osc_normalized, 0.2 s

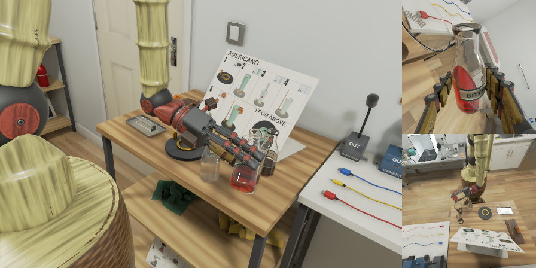R 403 -251 157, 13 -94 -31, -38 -34 86, 54. Base. Camera -89 -467 535, 70 51 -50, 61 -79 6

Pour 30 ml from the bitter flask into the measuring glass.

[0.002, -0.035, 0.046, -0.028, 0.202, 0.069, 0.32, 0.000, 0.000, 0.000]
